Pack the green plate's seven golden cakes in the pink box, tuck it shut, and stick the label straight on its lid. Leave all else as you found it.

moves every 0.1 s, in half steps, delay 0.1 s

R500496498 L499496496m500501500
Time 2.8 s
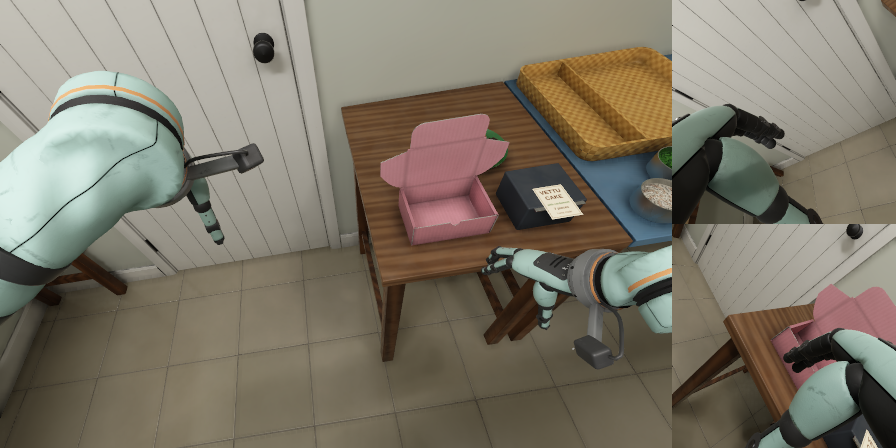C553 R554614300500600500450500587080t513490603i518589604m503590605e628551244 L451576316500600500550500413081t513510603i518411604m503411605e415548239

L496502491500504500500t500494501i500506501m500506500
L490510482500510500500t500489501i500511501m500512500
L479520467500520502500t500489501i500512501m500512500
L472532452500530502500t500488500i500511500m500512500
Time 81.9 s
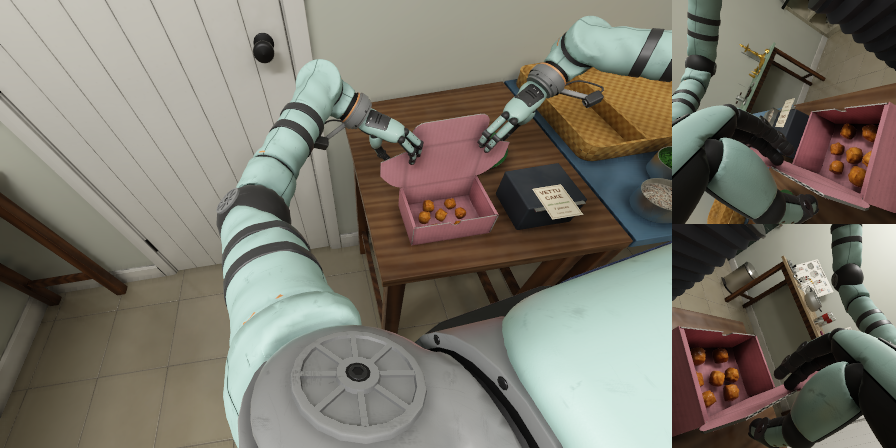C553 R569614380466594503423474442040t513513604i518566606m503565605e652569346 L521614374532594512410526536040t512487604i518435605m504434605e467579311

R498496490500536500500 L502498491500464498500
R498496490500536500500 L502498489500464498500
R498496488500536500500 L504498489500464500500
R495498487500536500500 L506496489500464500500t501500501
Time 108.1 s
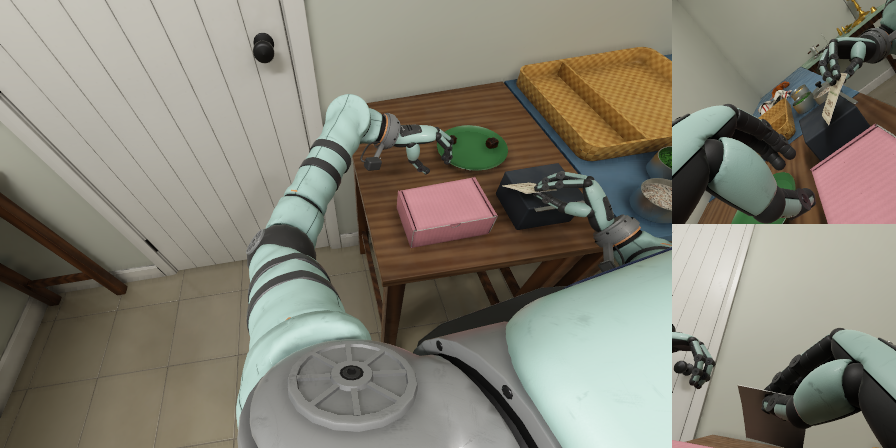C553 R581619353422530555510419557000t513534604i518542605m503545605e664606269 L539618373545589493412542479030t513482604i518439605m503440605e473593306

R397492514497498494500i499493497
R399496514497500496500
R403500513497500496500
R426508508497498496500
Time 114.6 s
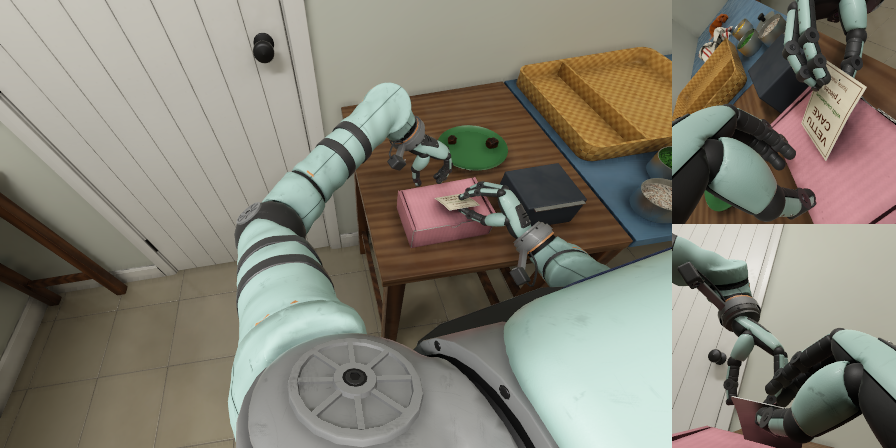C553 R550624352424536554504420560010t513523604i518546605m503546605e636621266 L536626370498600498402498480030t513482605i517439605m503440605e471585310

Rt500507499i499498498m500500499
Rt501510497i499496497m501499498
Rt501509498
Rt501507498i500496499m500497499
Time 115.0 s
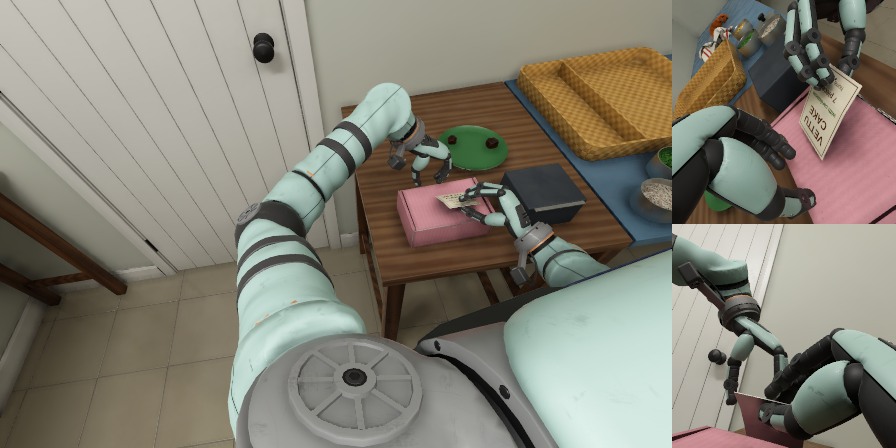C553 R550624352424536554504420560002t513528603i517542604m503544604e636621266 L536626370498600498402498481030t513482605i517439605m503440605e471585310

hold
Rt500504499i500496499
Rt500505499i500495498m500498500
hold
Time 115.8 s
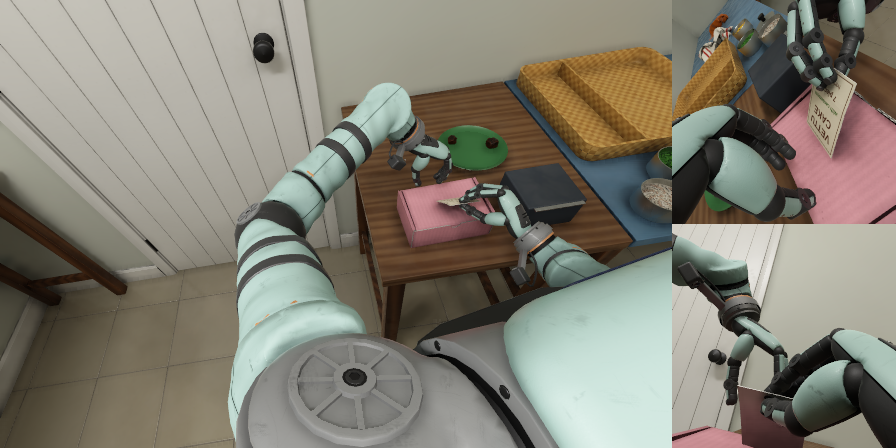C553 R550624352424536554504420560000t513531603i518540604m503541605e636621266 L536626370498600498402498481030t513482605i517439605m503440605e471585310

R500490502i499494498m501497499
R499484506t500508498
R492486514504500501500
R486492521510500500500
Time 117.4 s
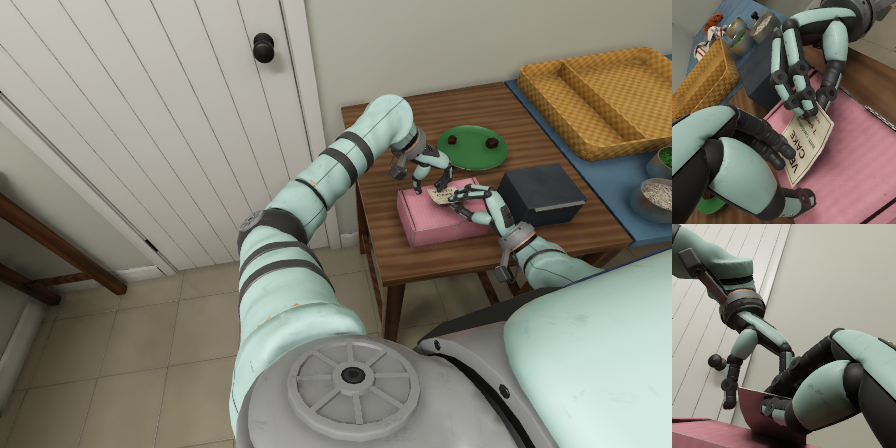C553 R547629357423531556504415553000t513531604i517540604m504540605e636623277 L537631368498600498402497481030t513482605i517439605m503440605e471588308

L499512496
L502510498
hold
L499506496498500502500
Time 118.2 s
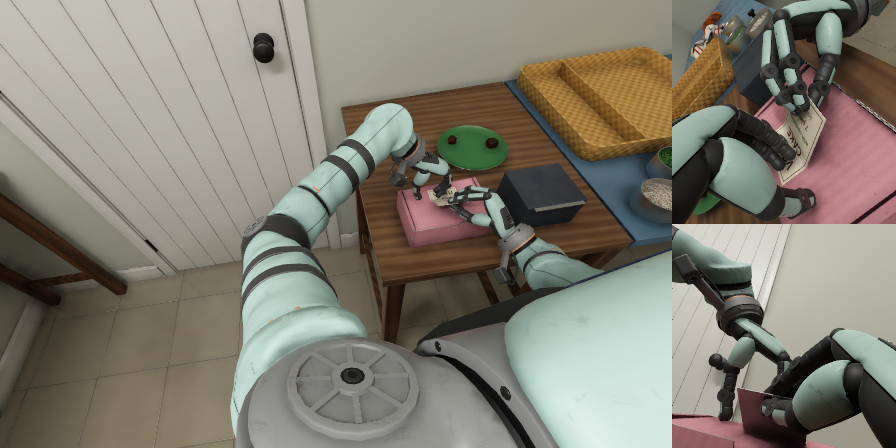C553 R547629357423531556504415553000t513531604i517540604m504540605e637623277 L537634367498600498402497481029t513482605i517440605m503440604e472589308

Rt501509497i500494498m500497499 L497504496502500489500
R502498500500498500500 Lm500497502
R504498499500496500500 L497504496502500498500
R504496501500494500500i499493497 L500504498t500501500i499501500m500497501
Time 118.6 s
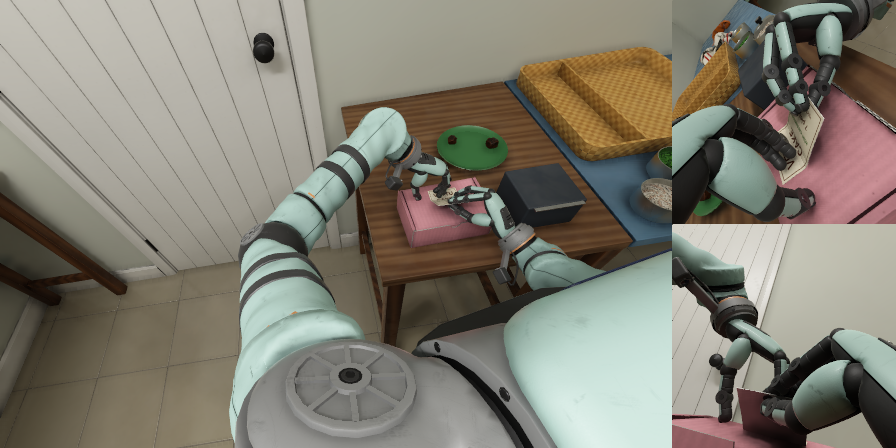C553 R547629357423531555504415553000t513531604i518540605m504540605e637623277 L537634367503600499402503481029t512481605i518438606m504440605e471591306

R504496501500492500500
R506498501500492500500 Lm499498501
R506498499500494500500
Lt501502500
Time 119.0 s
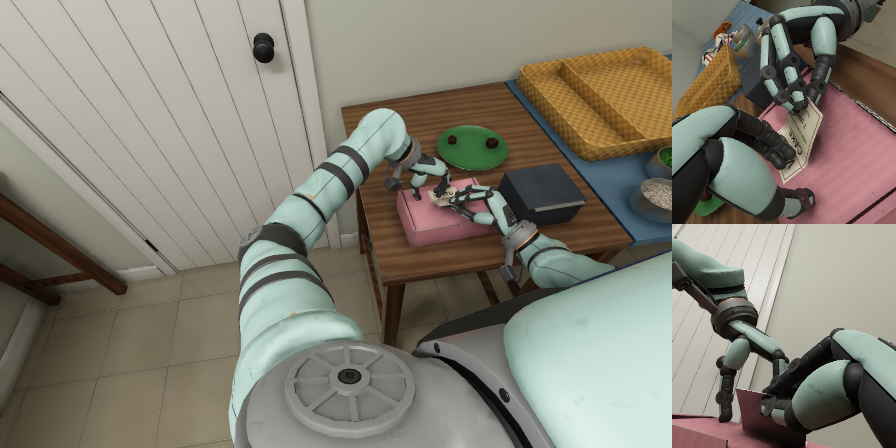C553 R548629357420531551501415553000t514530604i519539604m504540605e641622281 L537634367504600499402504481029t512481604i517439606m504439606e471591306

hold
Lm500498500
hold
L498504498498500502500
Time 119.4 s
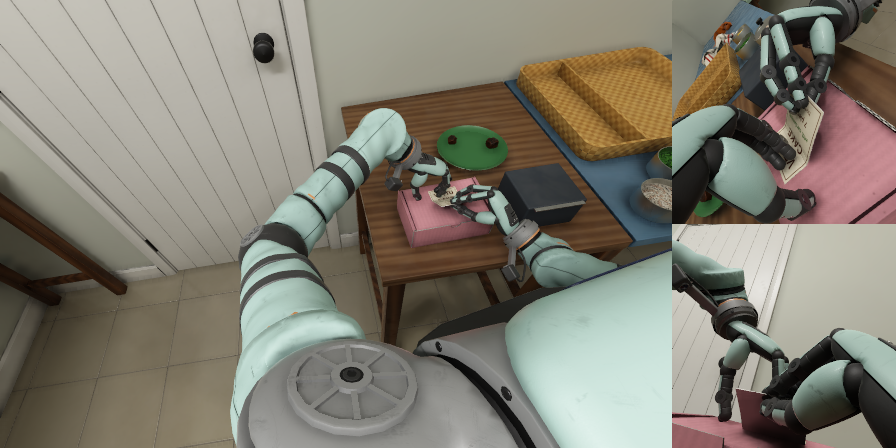C553 R548629357419531550500415553000t513531604i519539604m504540605e642621282 L537634367504600499402504481030t513482604i517439606m503439605e471591306

L500504498497500505500
Rt501508498i499495498 L500504498498500509500
Rt500503499i499498499m500499499 Lt500501501
Rt500499500i500501500m500501500
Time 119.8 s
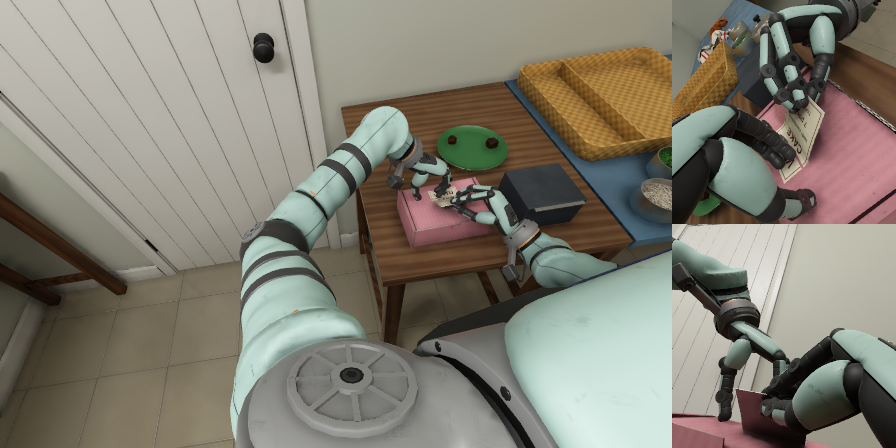C553 R548629357419531550500415553000t513530604i519539604m504540605e642621282 L537634367501600498402500481031t513482604i517440606m503439605e472590307

Rt500499500m500502500 Lt500499500i501500499
Rt500499500i501503501m500502500 Lm500499502
Rt500498499i501504501m500503500
Rt500495499i501510501m500507500
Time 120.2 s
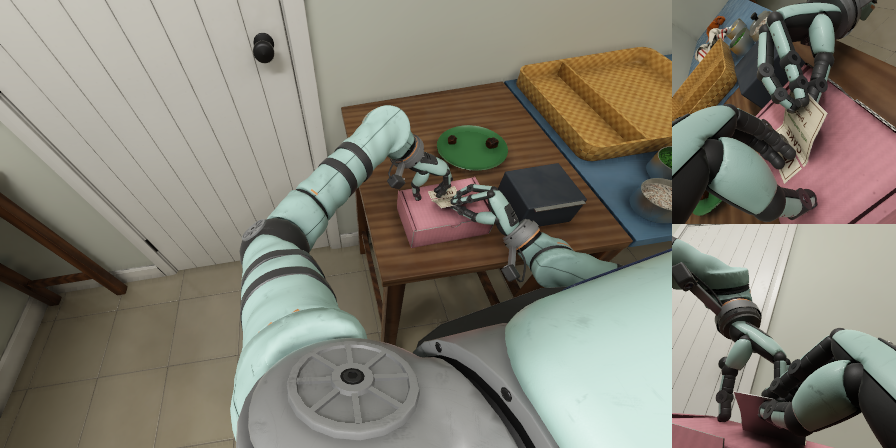C553 R548629357419531550501415553000t513528604i518538604m503541605e642621282 L537634367500600498402500481030t513482605i518440605m503439605e472590307

R500498500t500491500i500517502m500511501 Li500500501
Rt500491500i500514501m500510500
Rt500492500i499508500m500506500
R500496498t500495500
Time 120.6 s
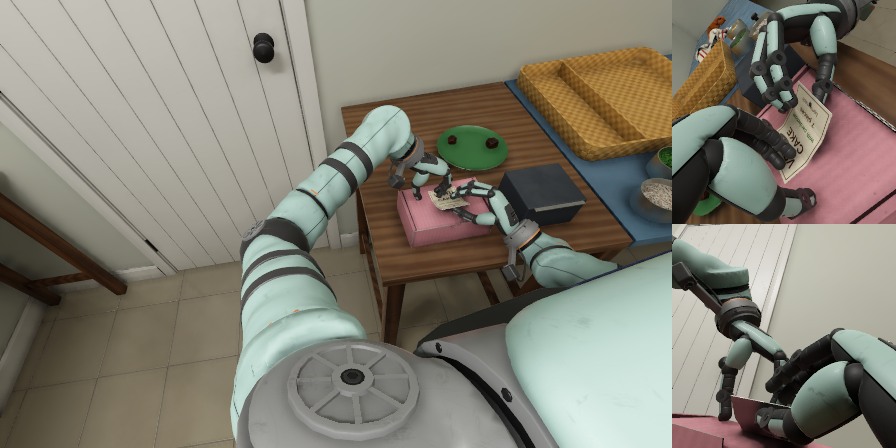C553 R549629357419531550501415553018t513521604i519551606m503551605e642621282 L537634367500600499402500481030t513482604i518439605m503439605e472590307

R501494494
R502490491t500499501
R504486487t501501501
R505482483t502502500
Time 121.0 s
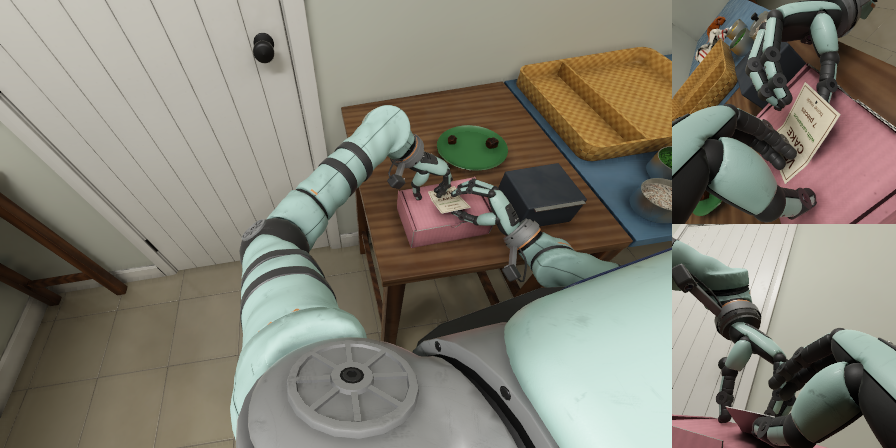C553 R549628357419531550501415553025t511515604i518553605m503553605e642621281 L537634367500600499402500482030t513482604i518440606m504439605e472590307

R506482480t503503500
R507482482t504504500 Li499500500
R505486485 Lm500497502
R502488489t503504500 Li499499500
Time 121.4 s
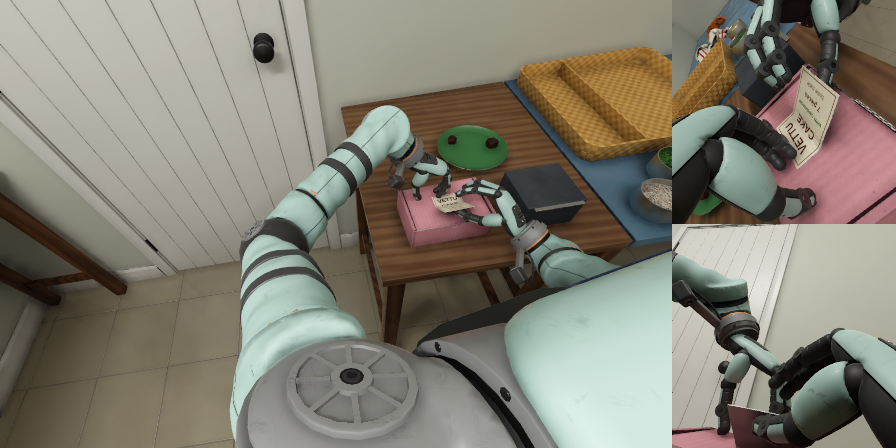C553 R550625353419531550500415553024t512517605i518553605m503553605e643620277 L537634367500600498402500481029t513482604i518440606m503440605e471590307

R501492494
R502496498
Rt500501499 Lm500496501
hold
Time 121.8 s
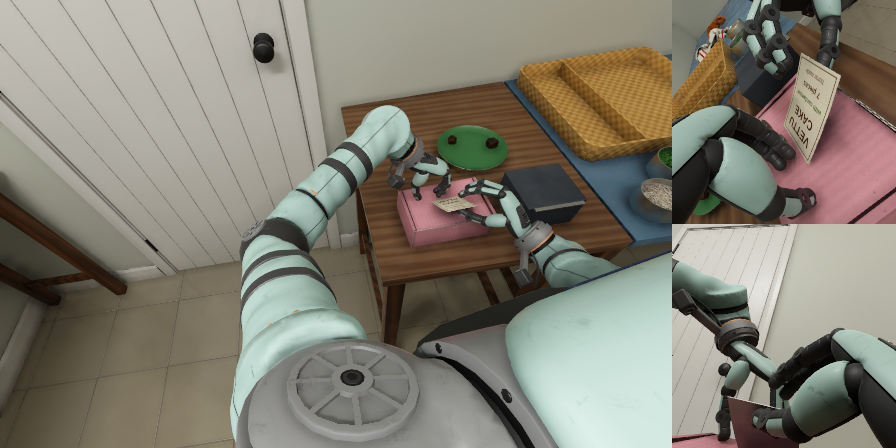C553 R550624352419531550500415553020t515520605i518553605m503553605e644620276 L537634367500600499402500481029t513482604i517439606m504440605e472590307

Rt499500499
Rt498500500 Lm500496502
Li501500500m500495502
R500494498 L500496498
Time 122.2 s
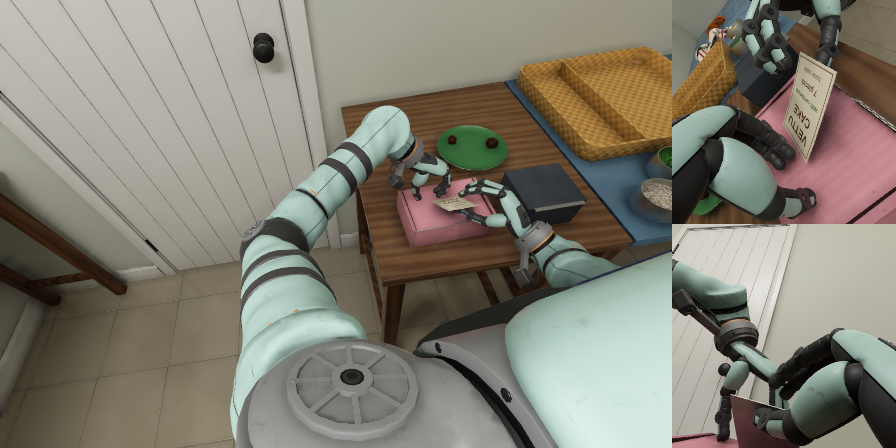C553 R550624352419531550500415553020t514521604i518553605m503553605e644620276 L537634367500600499402500481030t513482604i517439606m504440605e472590307

R500490498t499499500 L498480500500500500500
R500488498 L498464502504498499500
R500486498 L497458507507498496500m500502499
R500488498t500499501 L497468505507500496500m500503499
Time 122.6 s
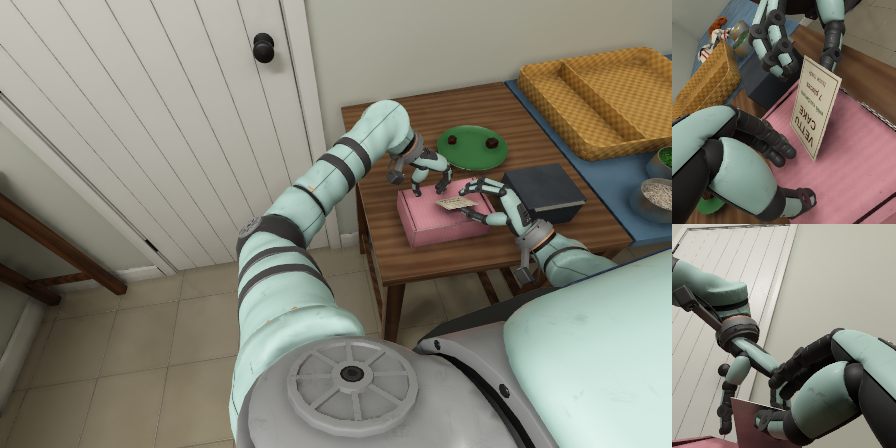C553 R550623352419531550500415553020t513520604i518553605m503553605e644620275 L536630368500600500402500481032t513482604i518439606m504436607e470589307

L498484500504500497500m500503499
Lm500502499
hold
Rt500508500i500495500m500496500
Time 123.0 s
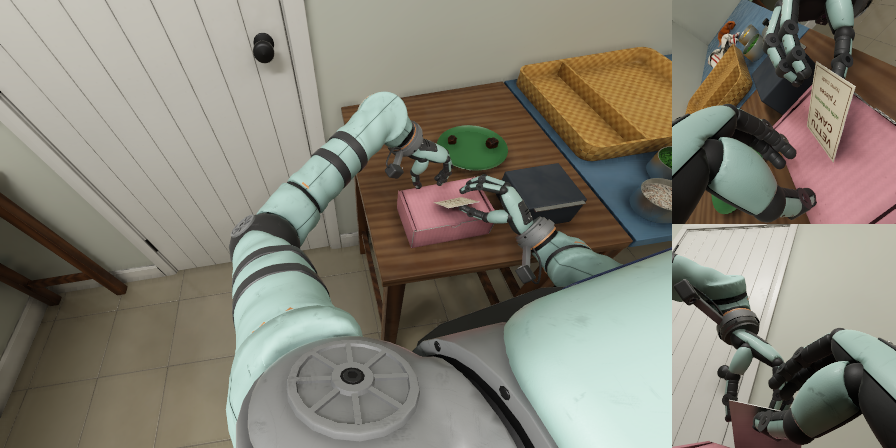C553 R550621352419531550500415553021t512519605i518553605m503553605e643620275 L536627369502600503402503480030t513482604i518439606m504439606e469588307

hold
R499496496t500508499i500494500m500495500
Rt500507499i500494500m500495500
Rt500506500i500494500m500495500
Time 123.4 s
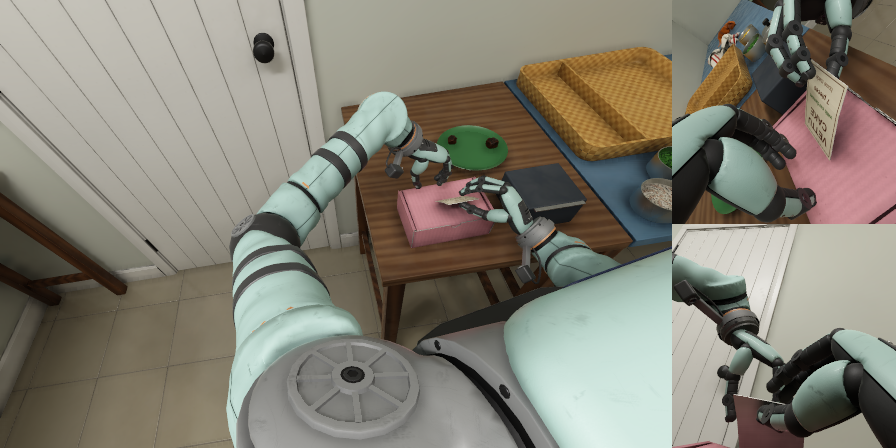C553 R550621352419531550500415553010t512526605i518549606m503550605e643620275 L536627369502600503402503480030t513482604i518439606m504439605e469588307

Ri500494500m500495500
Rt500504500m500495500
Rt500505500
Rt500503499i500497499m500500499
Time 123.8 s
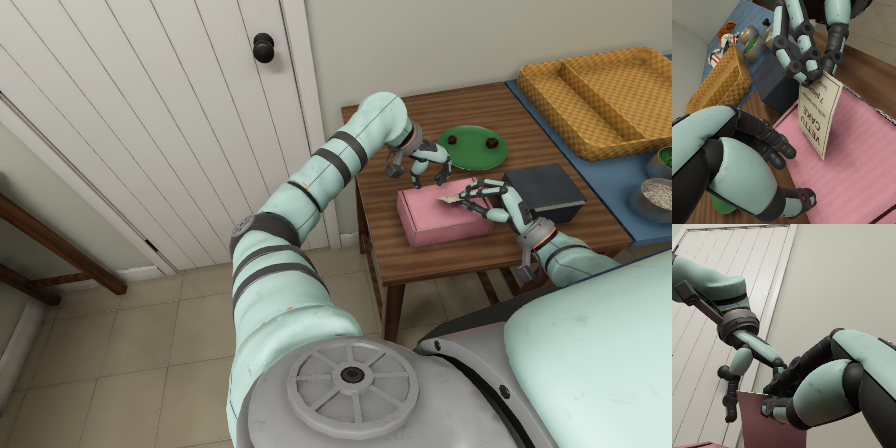C553 R550621352419531550500415553000t513531605i518543606m503544605e643620275 L536627369502600503402503480030t513482604i518439606m504439605e469588307

Rt501508497i499496498m500499498
Rt501512495i499493497m500498498
Rm500496498
Rt502512496
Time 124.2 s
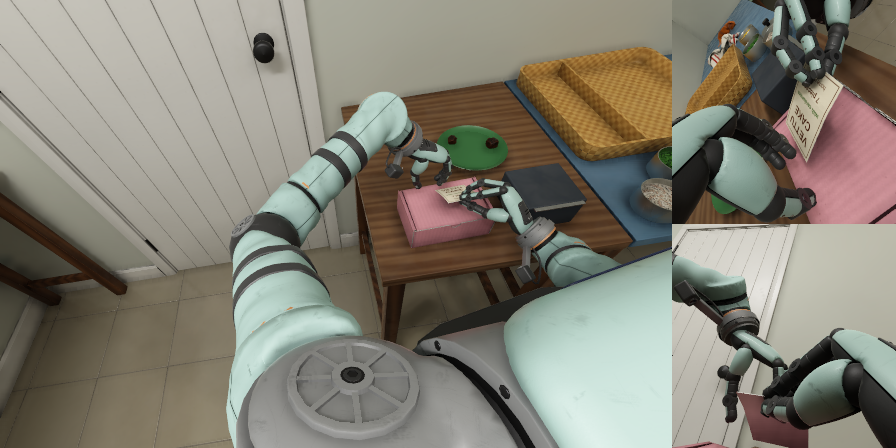C553 R550621352419531550500415553000t512532605i518540605m503544605e643620275 L536627369502600503402503481030t513482604i518439606m504439605e469588307

R498498502498500502500i499496499
R496498509493498504500m501497499
R491500518487498505500
R487500525481498508500i500494498
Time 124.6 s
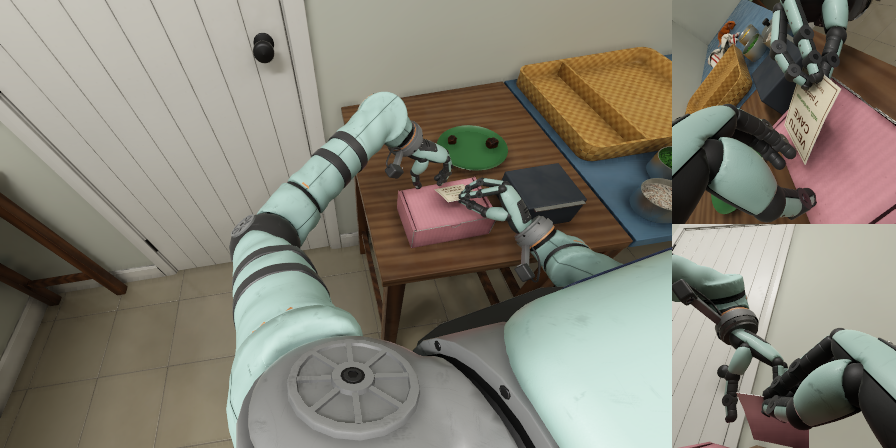C553 R550621353419531549501417555000t512533604i517541605m503543604e643620275 L536627369502600503402503480030t513482604i518439606m504439605e469588307

R488502523481500508500
R492506512489500504500
R497508505
R500508500
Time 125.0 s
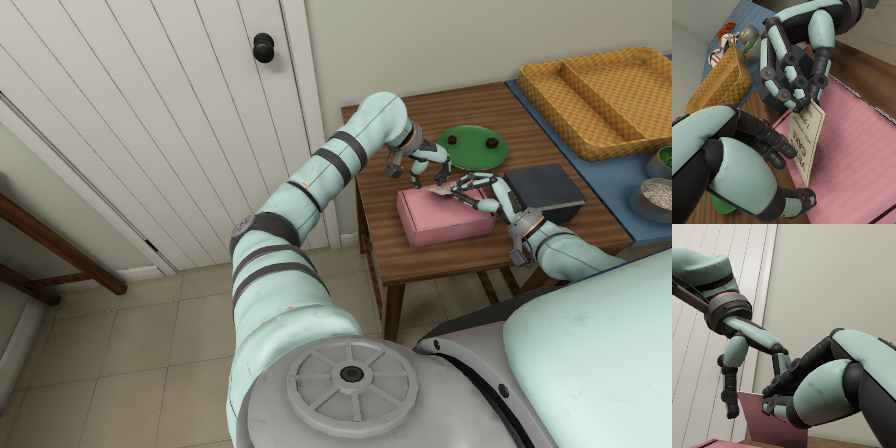C553 R547623358417532544505424565000t513533604i518541605m504543605e638622276 L536627369502600503402503481030t513482604i518439606m504439605e469588307

R501510496 L500504498
R502514489 L497518496
R501518485 L496526493
R502518489 L498526492
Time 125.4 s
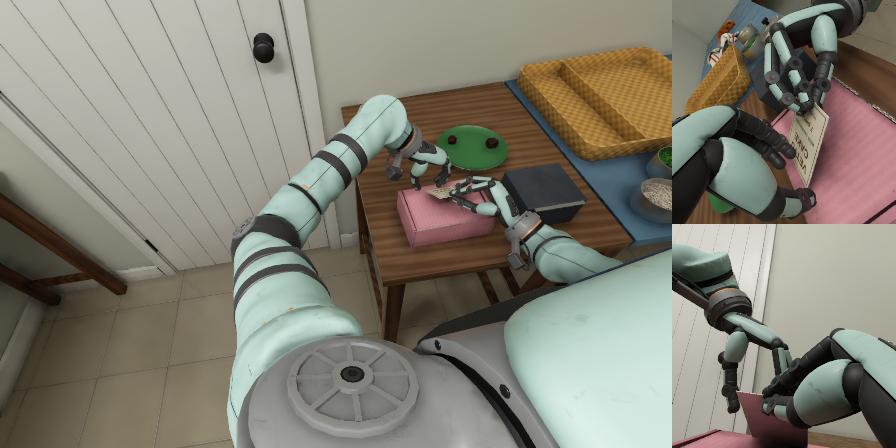C553 R548626357416532544505424565000t513533604i518541605m504543605e639622278 L536629369502600503402503480030t513482604i518439606m504439605e469589307

R501510494 L501520494502500500500
L501516494
L501510494
R500498498 L499504496
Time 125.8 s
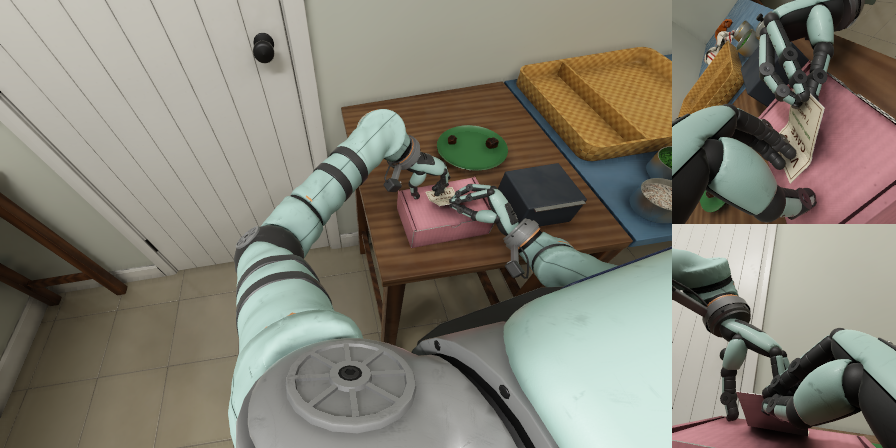C553 R548629356417532544505424565000t513533604i518541605m504543605e640622278 L536634368503600503402503481030t513482604i518439605m504439605e470592305

hold
hold
hold
hold
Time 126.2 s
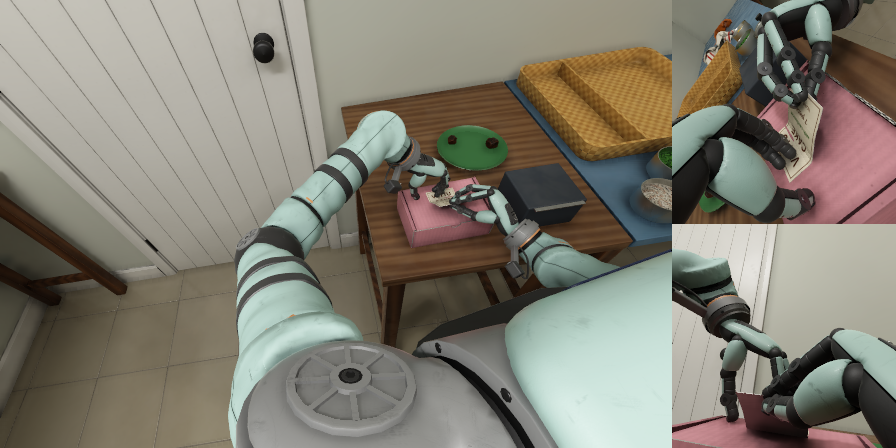C553 R548629356417533544505424565000t513533604i518541605m504543605e640622278 L536634367502600503402503481030t512481604i518439606m504439605e470592305

Lt500501501i499500500
R502498500
hold
hold
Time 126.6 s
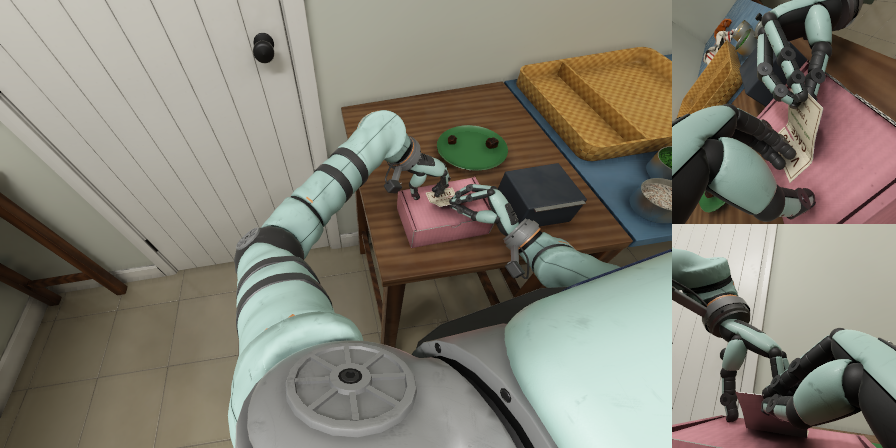C553 R548629356417533544505424565000t513533604i518541605m504543605e640622278 L536634367502600503402503481029t512481605i517439605m504439605e470592305

Lt501502500
hold
L500506500498500502500
L502506500498500509500
Rt501506498i499497499m500498499 L502506498498500511500i501500500
Rt501500500i500501500m500499500 L500506498
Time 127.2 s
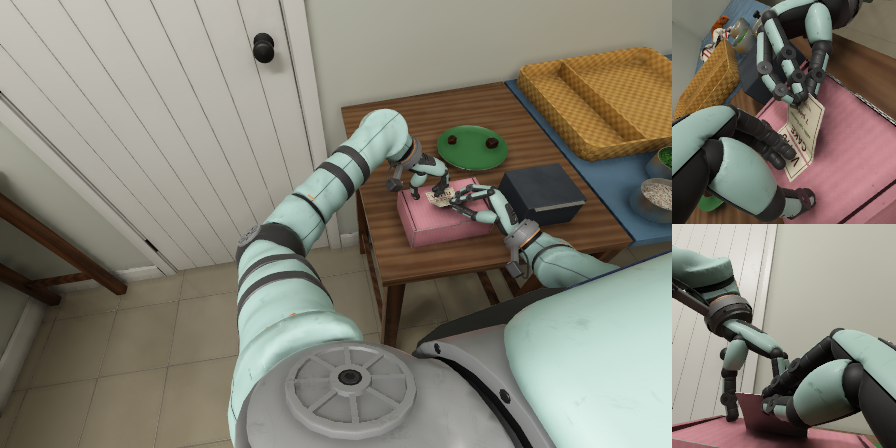C553 R548629356417533544505424565000t513533604i518541605m504544605e640622278 L536634367499600502402500481030t513482604i517439605m504440605e470591306

Rt500499500m500501500 Lt499500500
Rt500498500i500502501m500502500 Lm500499501
Rt500498500i500503501m500503500
Rt500498500i500505502m500504500 Lt500499500
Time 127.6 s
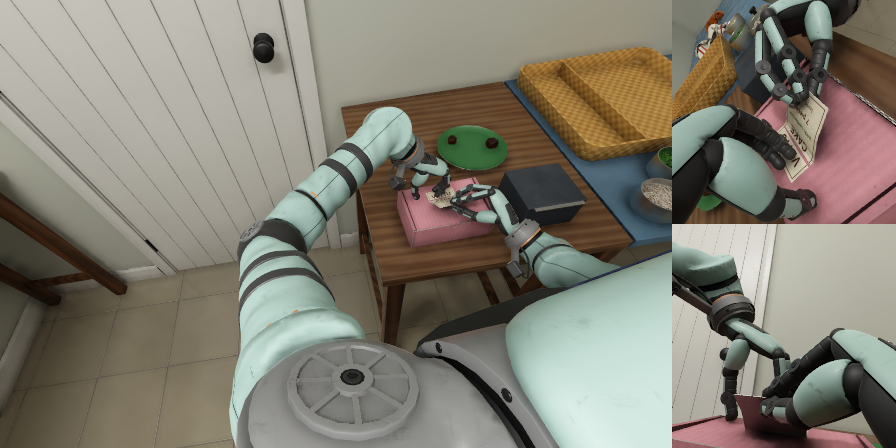C553 R548629356417532544505424565000t513531605i518540605m504544605e640622278 L536634368498600502402498480030t513483605i518440605m504440605e471590307

Rt500492499i500513501m500508500
Rt500491499i500509499
Rt500491499i500509499
Rt500494499
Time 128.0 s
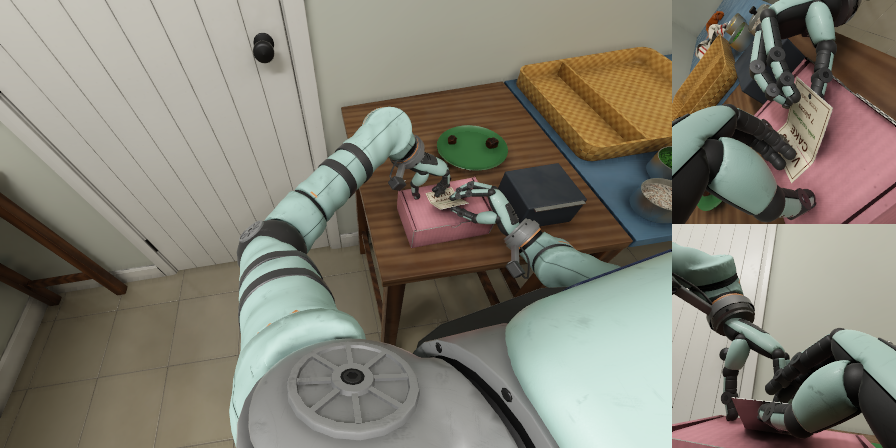C553 R548629356417533544505424565013t512525604i518549606m504551605e640622278 L536634368498600502402498480029t513482605i518440605m504440605e471590307

R498494500504500501500t501496500 Lm499498501
R497488505513500502500t501498500i500501500
R498482511521500504500t502500501 Li500499501
R497480515527500505500
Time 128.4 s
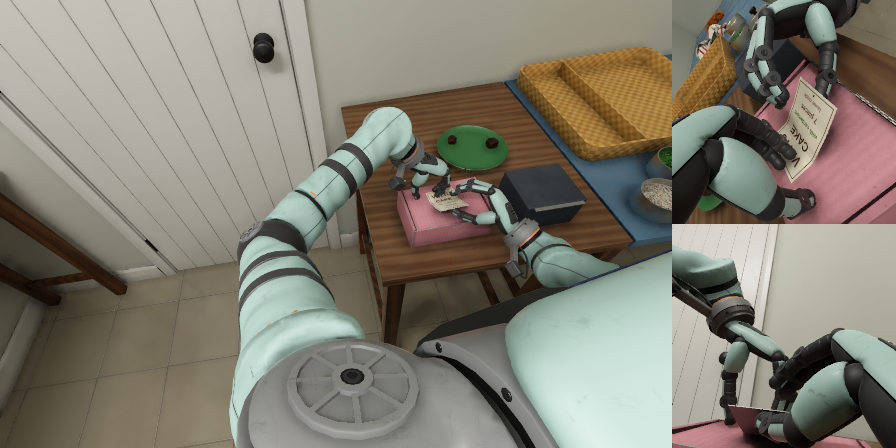C553 R548628357416530546506421561022t512519604i518554605m504553605e641621281 L536634367498600502402498480029t513482605i518440605m503440605e471590306

R496480511523500504500t501502501e504496542
R498480500513500502500t501502501 Li501498501
R501480494t501503500
R502478489
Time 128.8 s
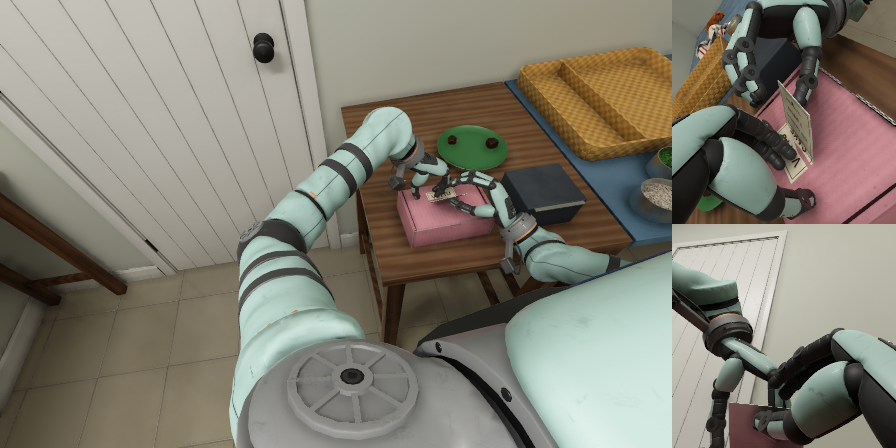C553 R547624359416520550507413548023t512518605i518554605m504553605e642621288 L536634367498600502402498481029t513482605i518440605m503440605e471590306

R502476487t503508499 Lm500498501
R504478487t505510499
R504484489t506512499 Li499498500m501501500
Rt506512498 Li499498500
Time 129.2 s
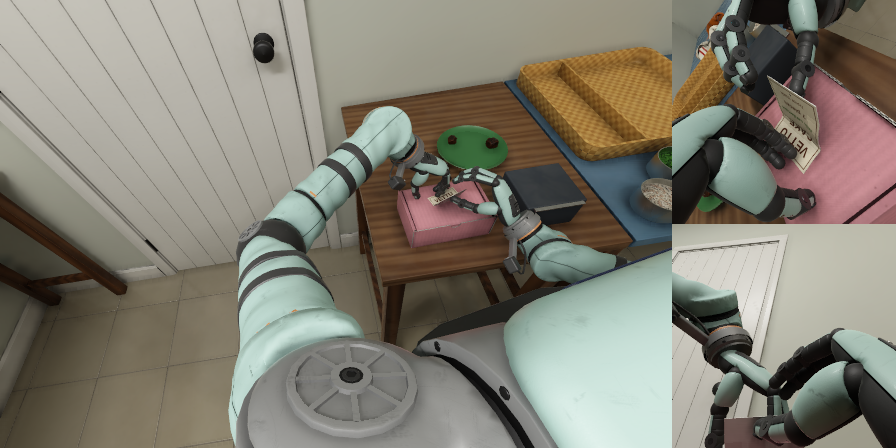C553 R548620357416520550507413548025t510516605i518554605m504553605e643621285 L536634367498600502402499481031t513482605i519440606m503438606e470590307

R500494498t506513498
Rt507513497 Lm500501499
hold
Rt506510498 Li499498501
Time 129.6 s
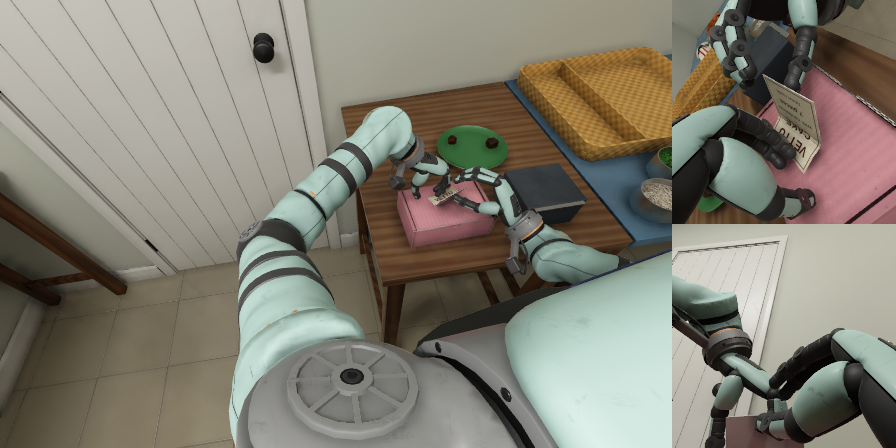C553 R548620357416520550507413548021t511520605i518554605m504553605e643621285 L536634367498600502402499481030t513482605i518440605m504439606e471590307

Rt499499500
Rt497496501
hold
hold
